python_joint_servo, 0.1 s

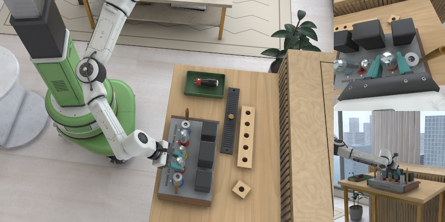R joints 125 65 -96 61 -65 52 -73, 493 -596 126, 70 -11 -71, -15 -99 0, 41. Torso joints 462. Base. Camera 469 -1087 1427, -1 49 -87, 100 -3 -3
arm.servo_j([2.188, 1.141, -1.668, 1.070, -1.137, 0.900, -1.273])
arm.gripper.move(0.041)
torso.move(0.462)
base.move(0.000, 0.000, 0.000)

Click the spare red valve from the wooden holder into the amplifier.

arm.servo_j([2.185, 1.133, -1.668, 1.060, -1.136, 0.899, -1.282])
arm.gripper.move(0.031)
